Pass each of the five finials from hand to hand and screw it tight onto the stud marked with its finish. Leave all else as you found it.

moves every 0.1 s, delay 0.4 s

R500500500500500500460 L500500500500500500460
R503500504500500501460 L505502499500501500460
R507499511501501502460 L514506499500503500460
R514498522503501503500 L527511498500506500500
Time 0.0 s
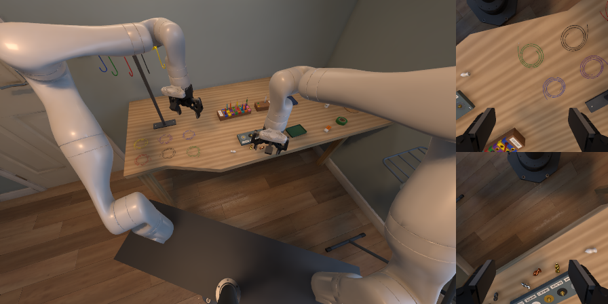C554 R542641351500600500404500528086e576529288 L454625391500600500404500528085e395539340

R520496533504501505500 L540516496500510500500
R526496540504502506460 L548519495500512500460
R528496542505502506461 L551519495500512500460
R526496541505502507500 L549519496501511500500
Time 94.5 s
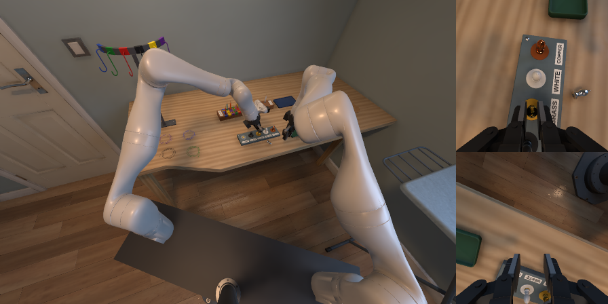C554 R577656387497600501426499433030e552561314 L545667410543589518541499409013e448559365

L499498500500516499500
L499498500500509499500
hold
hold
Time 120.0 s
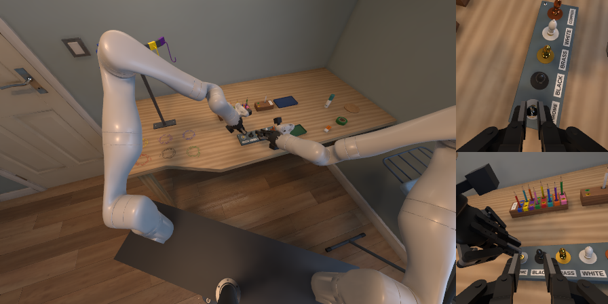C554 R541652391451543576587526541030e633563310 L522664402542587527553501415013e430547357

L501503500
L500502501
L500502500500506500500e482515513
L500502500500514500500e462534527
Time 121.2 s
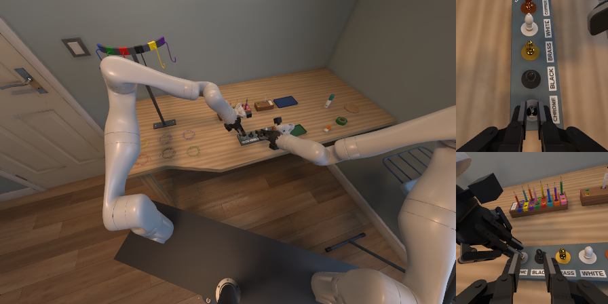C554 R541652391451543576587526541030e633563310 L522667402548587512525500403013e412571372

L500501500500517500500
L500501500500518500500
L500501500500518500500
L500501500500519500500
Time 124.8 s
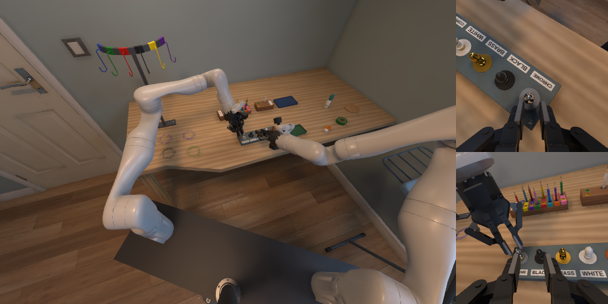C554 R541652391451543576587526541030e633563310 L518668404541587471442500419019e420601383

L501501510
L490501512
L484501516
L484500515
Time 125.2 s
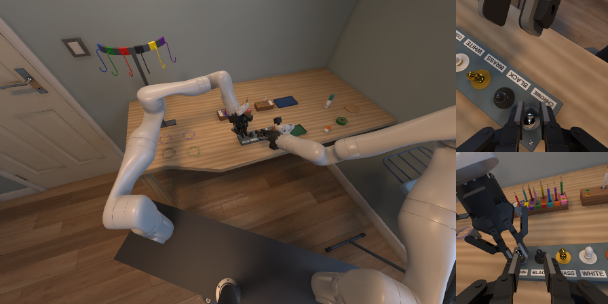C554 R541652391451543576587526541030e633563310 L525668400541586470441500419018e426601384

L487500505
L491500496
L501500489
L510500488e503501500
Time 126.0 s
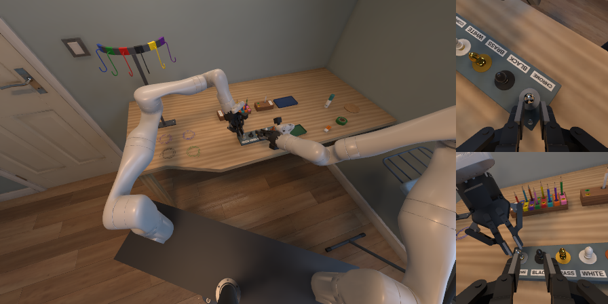C554 R541652391451543576587526541030e633563310 L518668404541586471442500419019e420600383

L500501510
L489501512
L484501516
L484500515
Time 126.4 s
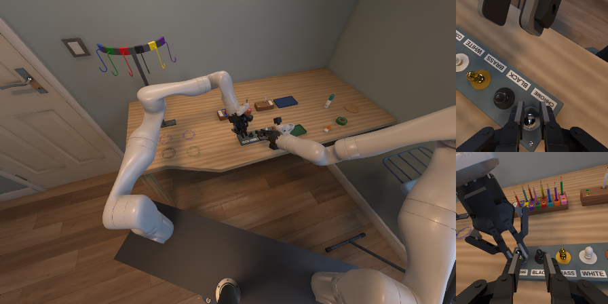C554 R541652391451543576587526541030e633563310 L525668401541586471441500419018e426601384

L487500505
L490500496
L501500489
L511500488
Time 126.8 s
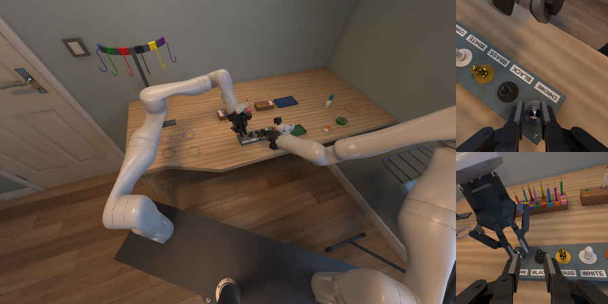C554 R541652391451543576587526541030e633563310 L521669404541586469441499420020e424602384

L516500484
L516501485e511502501
L512501495e512505501
L509501503
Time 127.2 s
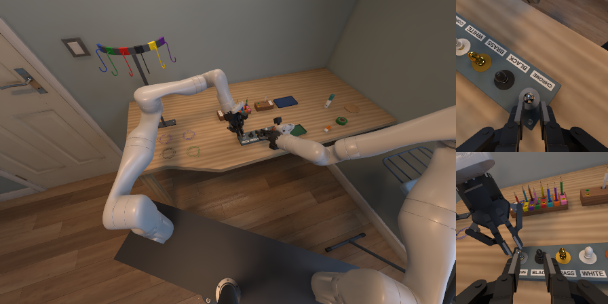C554 R541652391451543576587526541030e633563310 L519669404541586471442501418019e420600383

L500500510
L490500512
L485500515
L486500514
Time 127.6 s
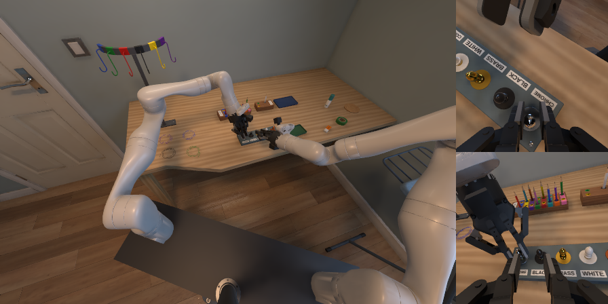C554 R541652391451543576587526541030e633563310 L525669400541586471441500419018e424601384

L489500504
L491500496
L499500490
L508500489
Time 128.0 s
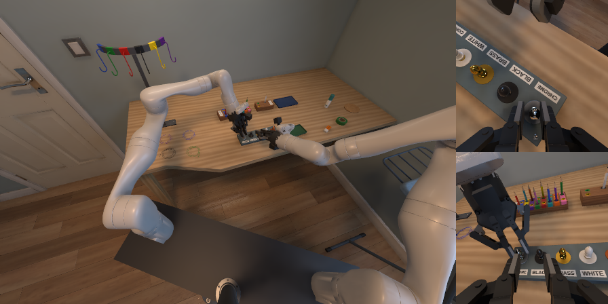C554 R541652391451543576587526541030e633563310 L522669404540586469441499420020e425602384

L512500486
L512500487
L511500495
L511501502e515506502
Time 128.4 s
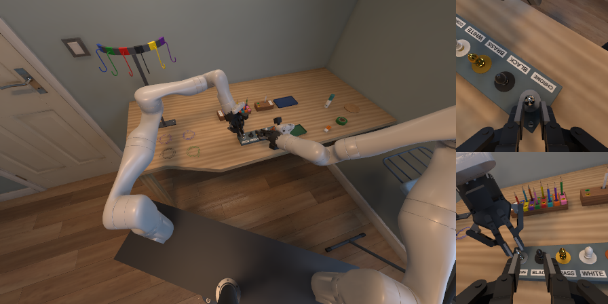C554 R541652391451543576587526541030e633563310 L519669404541586471442501419019e420601384

L502501509e508506501
L492500511e498503500
L492500511
hold
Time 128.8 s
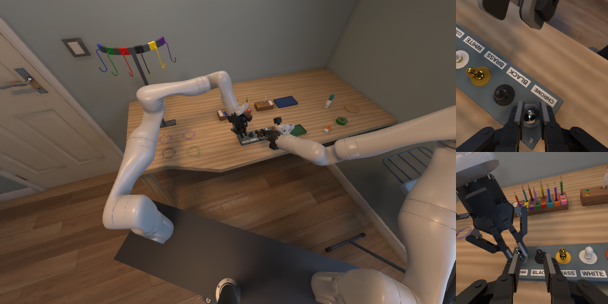C554 R541652391451543576587526541030e633563310 L525669401541586470441500419018e426601384

hold
hold
L493499509501496500500
L488499511501492500500
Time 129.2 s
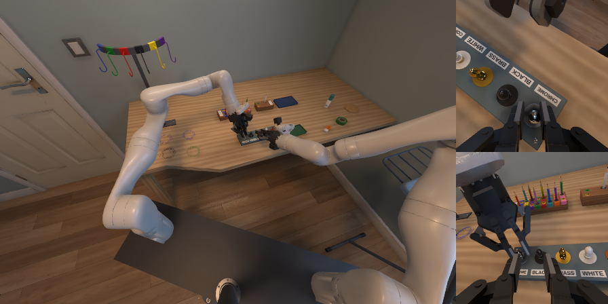C554 R541652391451543576587526541030e633563310 L523669403540586469441499420020e425602384

L486499505501490500500
L490499495501491500500
L499499490500492499500
L510500489500492500500
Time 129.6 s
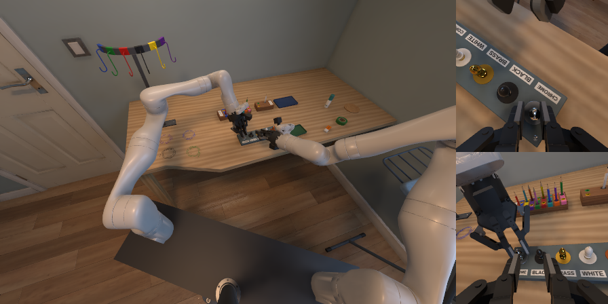C554 R541652391451543576587526541030e633563310 L522669404541586471443499418019e422602384

L515501488499492500500
L517501489499493500500
L513501498499493500500e504500501
L509500506500493499500
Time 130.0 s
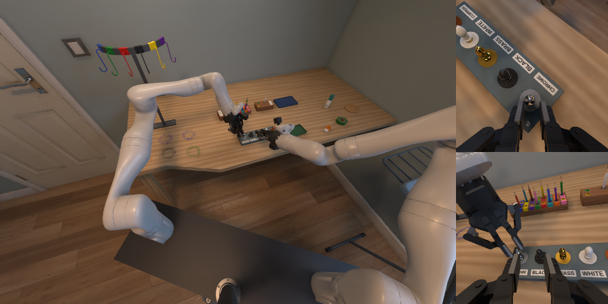C554 R541652391451543576587526541030e633563310 L519669403545586478455501411019e414599382

L497501510500491500500
L488500508501491500500
L482500509501491500500
L482500507501491500500
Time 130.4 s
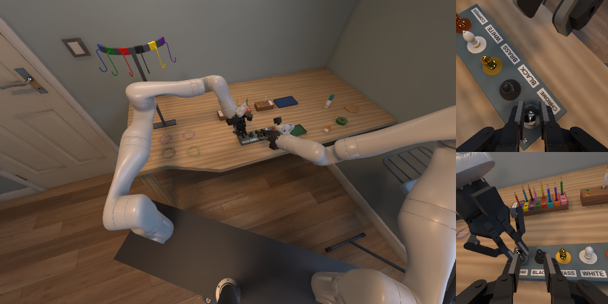C554 R541652391451543576587526541030e633563310 L525669401547586483466500406018e415596382

L486499499501491500500
L493499492500491500500
L504500491500491500500
L512499495500492500500
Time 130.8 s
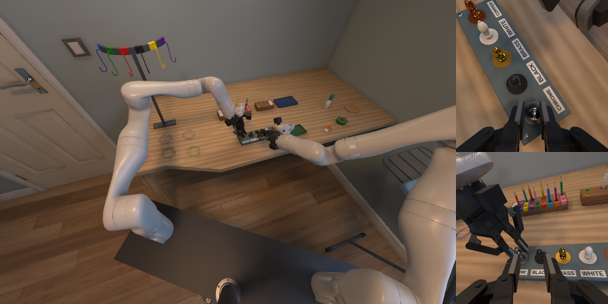C554 R541652391451543576587526541030e633563310 L522669403549586488478499403019e411594381

L511499498
L507499502
hold
L500500502
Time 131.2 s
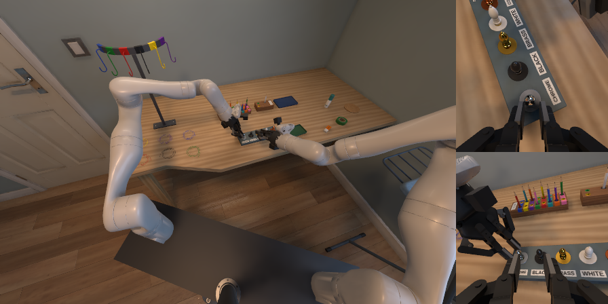C554 R541652391451543576587526541030e633563310 L519669402550586496493500400019e406588378

hold
L499500500500499500482
hold
hold
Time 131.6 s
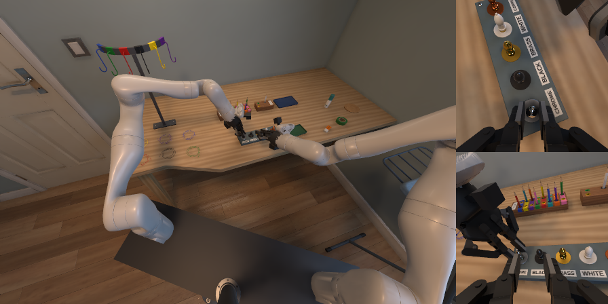C554 R541652391451543576587526541030e633563310 L522669402550587498495500400018e409586378

L500500501
hold
hold
L500500500500502500500e498508502
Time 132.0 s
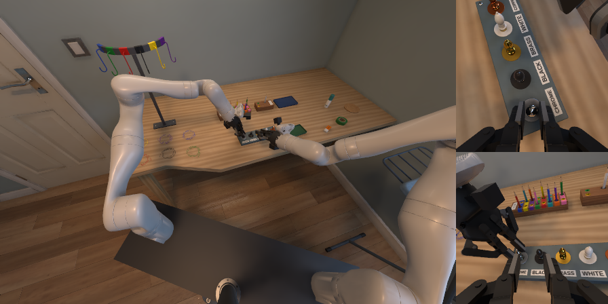C554 R541652391451543576587526541030e633563310 L522669402550586498496500400013e408586378

L500500500500508500500e499520506
L500500501500515499500
L501500501500518500500
L501500500500519500500
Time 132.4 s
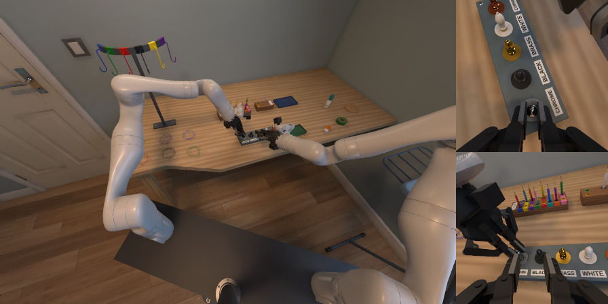C554 R541652391451543576587526541030e633563310 L522669402550587498496500400012e409586378

L501500500500519500500
L501500500500519500500
L501500500501519501500
L501500500501518500500
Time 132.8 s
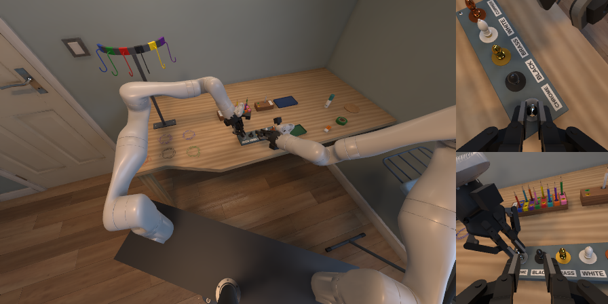C554 R541652391451543576587526541030e633563310 L522669403548586484470499405013e412597382

L501500499500512500500
hold
hold
L501500499500500500517
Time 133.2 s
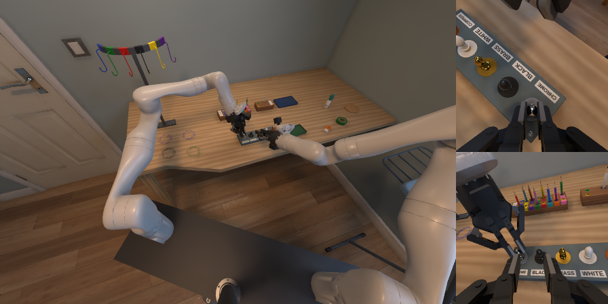C554 R541652391451543576587526541030e633562310 L522669403542586471444500417013e422602384

hold
hold
hold
hold
hold
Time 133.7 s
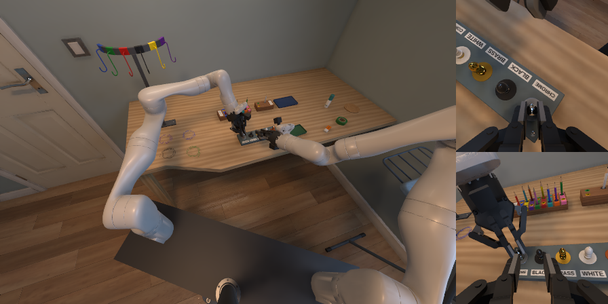C554 R541652391451543576587526541030e633563310 L522669403541586470441499419012e423602384

L499499501
L499492500e500498500
L499482499501500500531e500492499
L495469494e494482496
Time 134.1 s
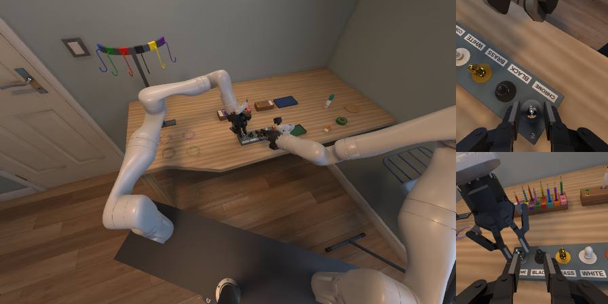C554 R541652391451543576587526541030e633563310 L522669402541586470441499419030e424602384

L489460486e485474494
L482461477e475473491
L478469471e470477490
L481479476e475484492
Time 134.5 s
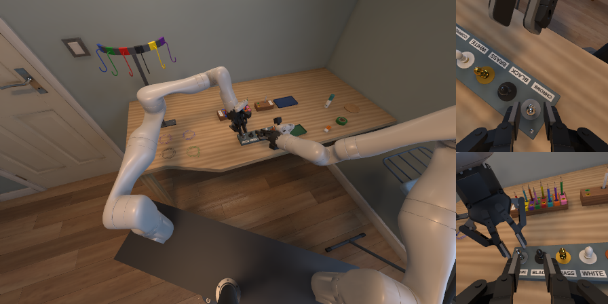C554 R541652391451543576587526541030e633563310 L521663402541586470441500419030e423601384

L488486485499500500500
L495494492
hold
L500500500
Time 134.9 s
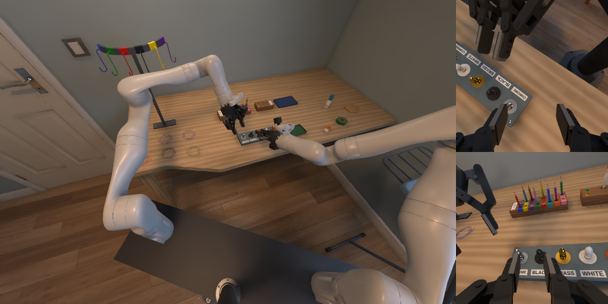C554 R541652391451543576587526541030e633563310 L513648392541587471441500419061e413589380

hold
hold
hold
hold
